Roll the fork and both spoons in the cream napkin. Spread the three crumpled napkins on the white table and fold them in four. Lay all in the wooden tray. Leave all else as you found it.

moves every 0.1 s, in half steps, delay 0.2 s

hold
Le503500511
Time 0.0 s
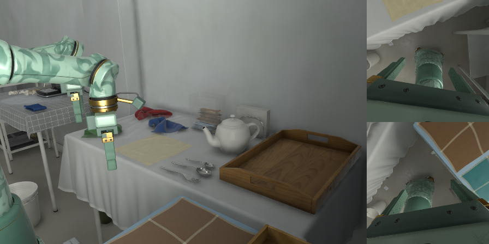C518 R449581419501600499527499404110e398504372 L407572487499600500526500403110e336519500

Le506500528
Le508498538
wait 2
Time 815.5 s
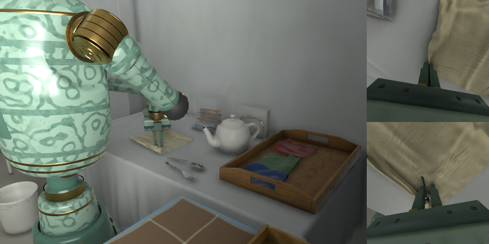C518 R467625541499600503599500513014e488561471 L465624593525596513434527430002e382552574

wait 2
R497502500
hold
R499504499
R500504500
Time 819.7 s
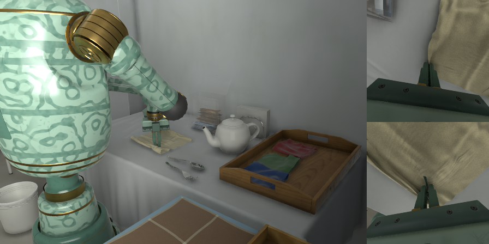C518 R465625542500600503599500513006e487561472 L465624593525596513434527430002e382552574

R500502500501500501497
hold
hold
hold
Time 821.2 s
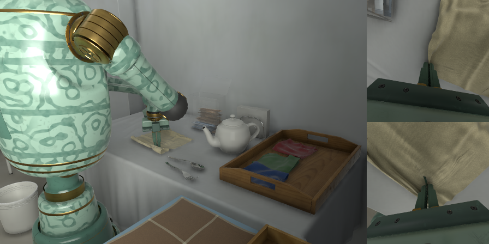C518 R465625542500600503599500513005e487561472 L465624593525596513434527430002e382552574

R500490497
R501492496
R501494493
R501496490
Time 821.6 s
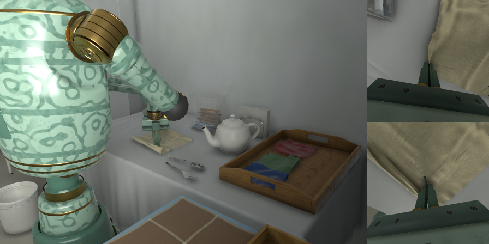C518 R465624541500600503599500513004e488561471 L465624593525596513434527430002e382552574

R503498486
R502498483
R502496483
R502496483
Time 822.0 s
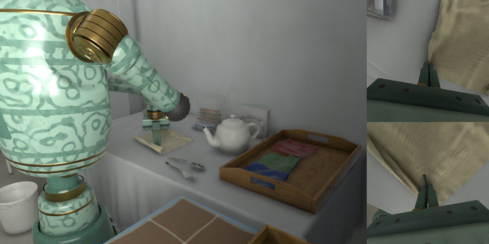C518 R466623539500600503599500513004e489562469 L465624593525596513434527430002e382552574

R504498484
R501500487
R500500492
hold
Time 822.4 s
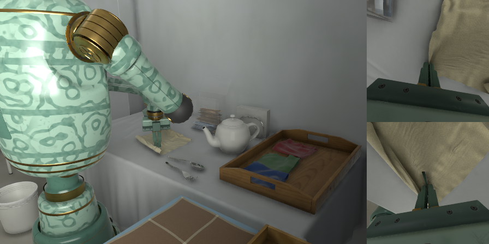C518 R466623536500600503599500513004e491562466 L465624593525596513434527430002e382552574

hold
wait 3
R500498497
R501498496
R503498491
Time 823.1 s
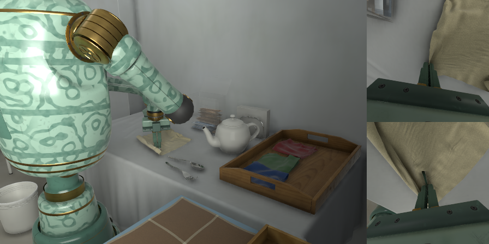C518 R466623535500600503599500513004e491562466 L465624593525596513434527430002e382552574

R503498489
R501498487
R501498484
R501498484
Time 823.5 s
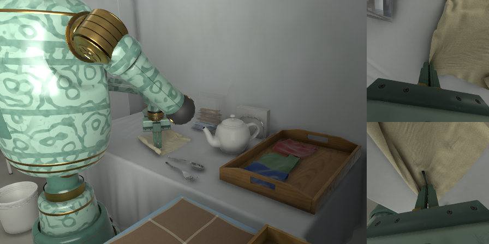C518 R467622533500600503599500513004e492562464 L465624593525596513434527430002e382552574

R503498486
R503498486
R503498489
R501498490
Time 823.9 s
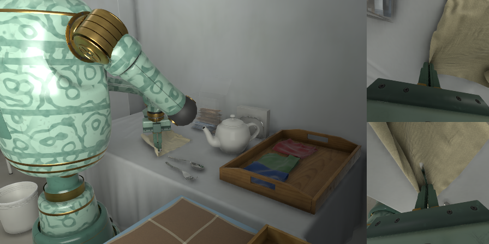C518 R467622530500600503599500513004e494563462 L465624593525596513434527430002e382552574

hold
hold
hold
hold
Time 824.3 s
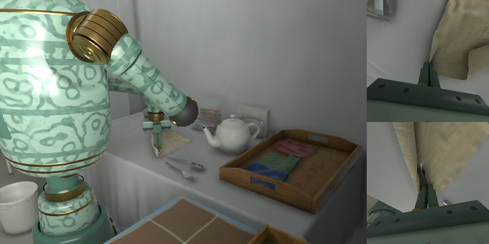C518 R468622529500600503599500513004e495563460 L465624593525596513434527430002e382552574

hold
hold
hold
hold
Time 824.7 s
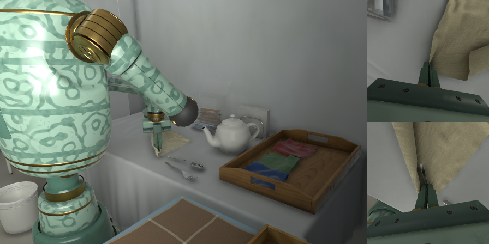C518 R468622529500600503599500513004e495563460 L465624593525596513434527430002e382552574

hold
hold
R500498497
R500498494
R501498493
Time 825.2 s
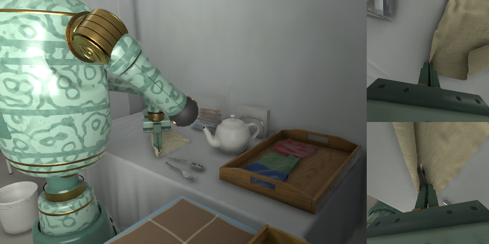C518 R468622529500600503599500513004e495563460 L465624593525596513434527430002e382552574

R501496490
R501496487
R501496487
R501496487
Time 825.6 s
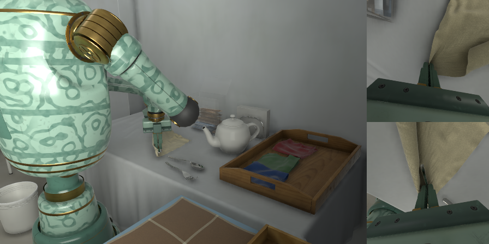C518 R468621527500600503599500513004e495563459 L465624593525596513434527430002e382552574

R501494487
R501496487
R501496487497500500500
L499498504503498500500
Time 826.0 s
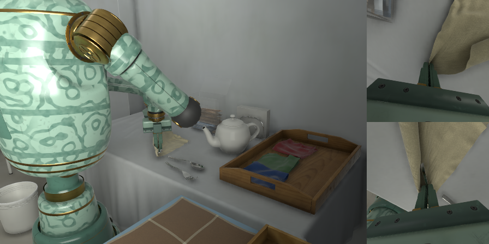C518 R468621525500600504599500513004e497563457 L465624592525596513434527430002e382552574

R501498493
hold
hold
R498500496
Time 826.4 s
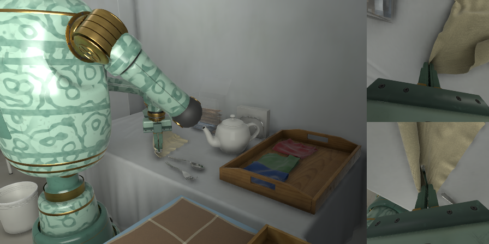C518 R469620524500600503599500513004e497562456 L465623592525596513434527429002e382552574

hold
hold
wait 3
L499500504
hold
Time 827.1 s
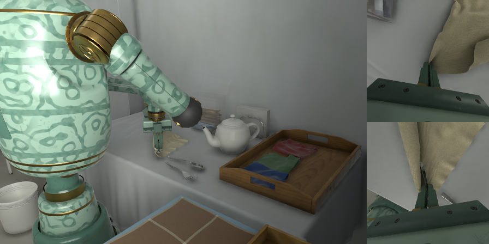C518 R469620524500600503599500513004e497562456 L465623592525596513435527429002e382552574

hold
hold
hold
hold
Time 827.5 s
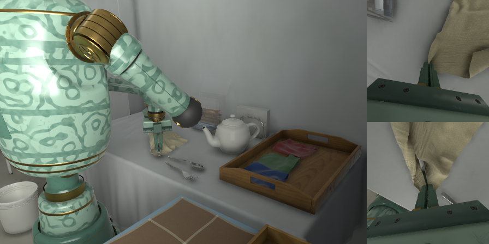C518 R469620524500600503599500513004e497562456 L465624593525596514435527429002e382552574

hold
hold
hold
hold
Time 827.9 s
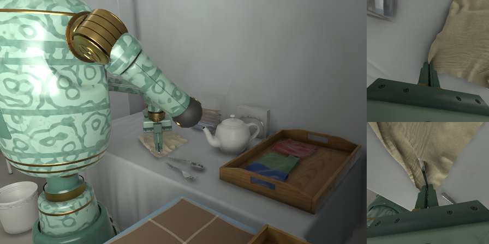C518 R469620524500600503599500513004e497562456 L465624593525596514435527429002e382552574

hold
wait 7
R499498501
R499496504
R497494509
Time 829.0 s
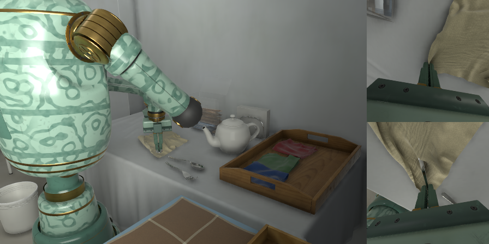C518 R469620524500600503599500513004e497562456 L465624593525596514435527429002e382552574

R496494513
R497492514
R497490514
R497488514
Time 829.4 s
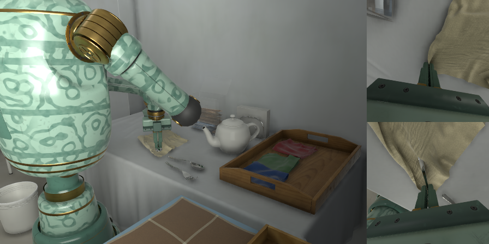C518 R468619526500600502599500513004e497562458 L465624593525596514435527429002e382552574

R497484514
R499478516
R498474517
R496474516
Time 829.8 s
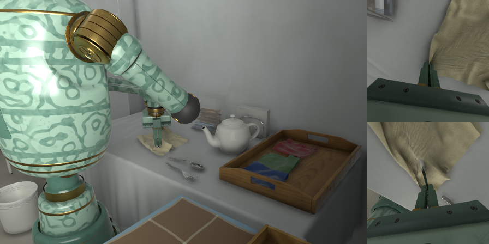C518 R468617529500600502599500513004e496561461 L465624593525596514435527429002e382552574

R499474513
R499480507
R499486504
R499492504
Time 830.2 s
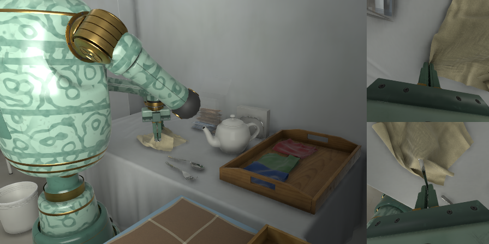C518 R467611532500600503599500513004e497558465 L465624593525596514435527429002e382552574

hold
hold
hold
hold
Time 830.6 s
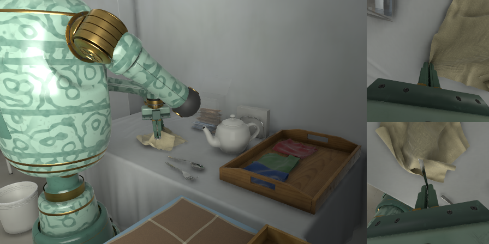C518 R467610533500600502599500513004e497557466 L465624593525596514435527429002e382552574

hold
hold
hold
hold
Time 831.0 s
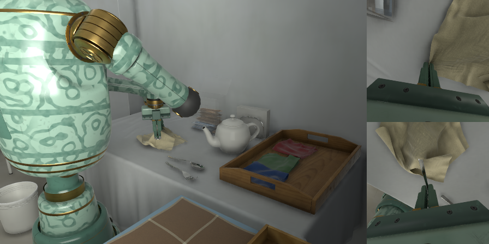C518 R467610533500600502599500513004e497557466 L465624593525596514435527429002e382552574

Re510492501
Re526468511
Re537444519
Re539434523
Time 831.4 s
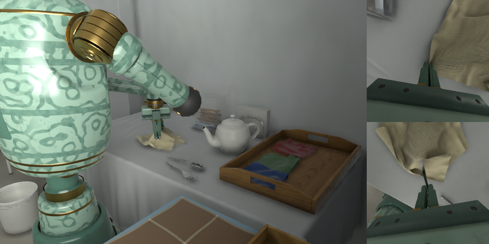C518 R467610533500600503599500513004e497557466 L465624593525596514435527429002e382552574

Re532432525
Re526430528
Re519428529
Re513428532
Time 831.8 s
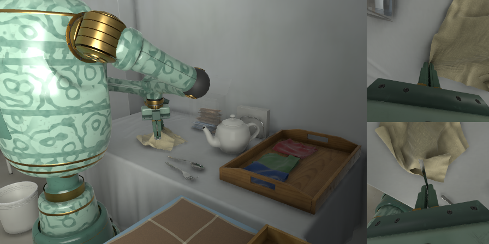C518 R467610533500600503599500513004e505544471 L465623593525596514435527429002e382552575

Re506442525
R501498499
hold
hold
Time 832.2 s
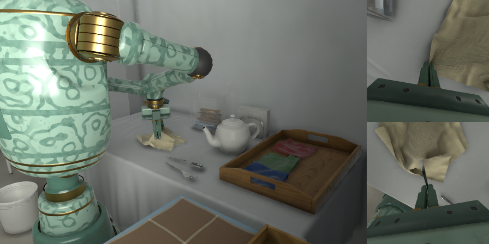C518 R467610533500600503599500513005e507530478 L465624593525596514435527429002e382552575

hold
hold
R498502496
R500506492
R501510487
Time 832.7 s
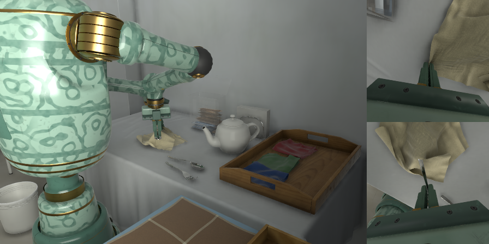C518 R467610533499600502599500513005e507529478 L465624593525596514435527429002e382552575

R502512483
R502514480
R501514479
R501512482
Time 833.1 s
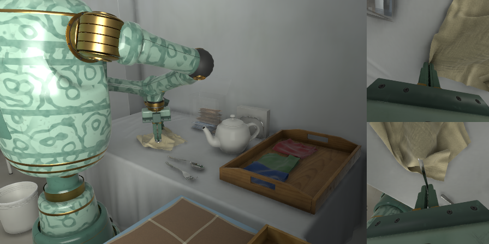C518 R468613530499600503599500513005e508531476 L465624593525596514435527429002e382552575

R502508483
R501504484
R503502486
R501502487
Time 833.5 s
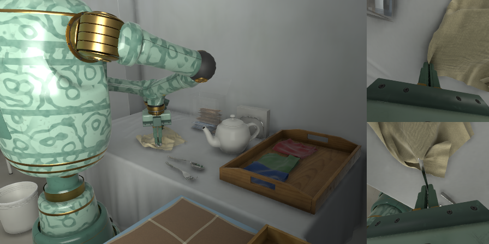C518 R468615526499600503599500513005e509532474 L465624593525596514435527429002e382552575

R501502487
R501500487
R501500490
R501500490
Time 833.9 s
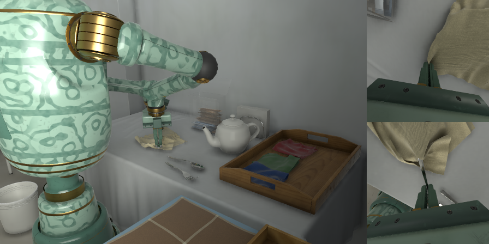C518 R468616524499600503599500513005e511532472 L465624593525596514435527429002e382552575

R500500492
R498500493
R500500494
hold
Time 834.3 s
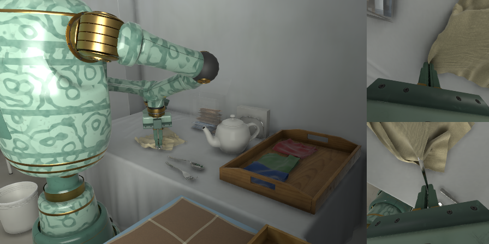C518 R469616523499600503599500513005e511532470 L465624593525596513435527429002e382552575

hold
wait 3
R498498496
R500498494
R500498492
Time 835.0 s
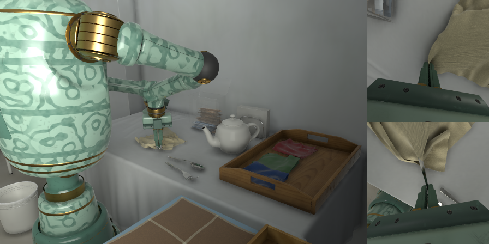C518 R469616522499600503599500513004e511532470 L465624592525596513435527429002e382552574

R500498492
R500500489
R500500489
R500498489
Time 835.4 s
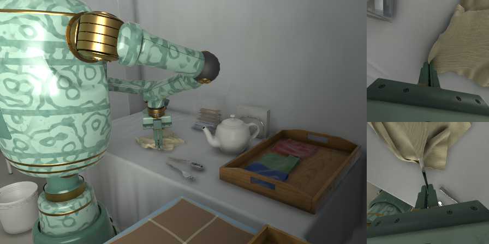C518 R469616521499600503599500513004e512532470 L465624592525596513435527429002e382552574

R500498489
R498498490
hold
R498500493
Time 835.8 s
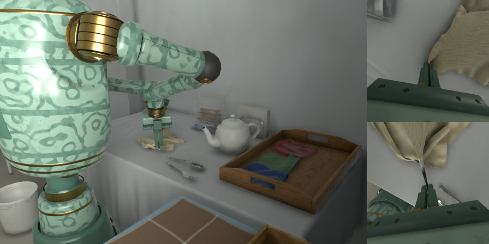C518 R469616520499600503599500513004e513532468 L465624592525596513434527429002e382552574

R500500494
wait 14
R500498497
R500498500
R499498504
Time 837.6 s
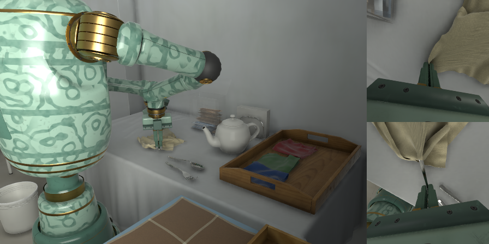C518 R469616520499600503599500513004e513532468 L465624592525596513434527429002e382552574

R496498504
R493498502500508500500
R490498499500518500500
R487498496500526500500
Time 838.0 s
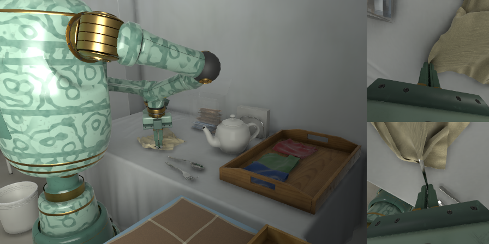C518 R469615521499600503599500513004e512532469 L465624592525596513434527429002e382552574

R484498496497530500500
R484500496497532500500
R486500497500530500500
R484498499500528500500
